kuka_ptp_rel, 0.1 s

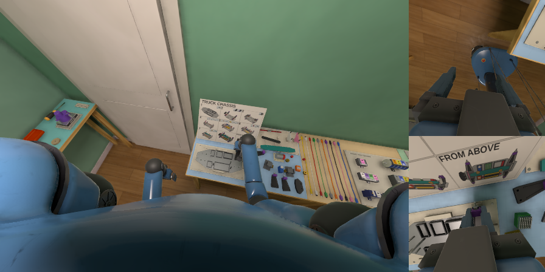R joints -5 3 88 -2 -80 10, 497 -187 871, 19 -2 -98, -9 -100 0, 21. L joints 11 -29 122 0 -93 -11, 255 250 904, 0 0 -100, 0 -100 0, 94. Torso joints 818. Base. Camera 96 7 1727, 49 5 -87, 11 -99 0

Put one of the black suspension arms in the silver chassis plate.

R: PTP_REL {A1 0.01, A2 0.10, A3 -0.50, A4 0.00, A5 0.40, A6 0.00}
R: GRIP(0.0)
